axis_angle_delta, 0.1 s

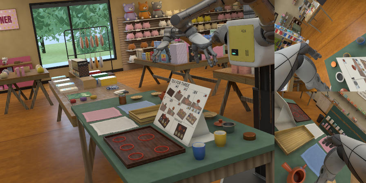R 380 -540 324, 0 0 -100, 96 29 0, 104, tips 7 -26 126, 25 128 125, 7 129 125, -11 130 121. L 523 201 386, -24 -10 -97, 19 -98 5, 93, tips 10 4 134, 25 -103 137, 6 -106 135, -11 -43 71. Base. Camera 1345 1420 593, -34 -92 -21, -92 37 -11

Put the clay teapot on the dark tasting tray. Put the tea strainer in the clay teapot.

right position: -0.2 -0.4 -1.8; rotation: 0.00 0.01 1.00 3.2; thumb: 0.0 -0.2 -0.1; index: 0.0 0.1 0.0; middle: 0.0 0.0 0.0; ring: 0.0 0.0 0.0
left position: -1.8 2.3 -0.1; rotation: 0.28 -0.30 -0.91 8.0; gripper: 9.0; thumb: 0.0 -0.8 0.1; index: 0.1 -0.6 -0.2; middle: 0.0 0.4 0.0; ring: 0.0 0.0 -0.1
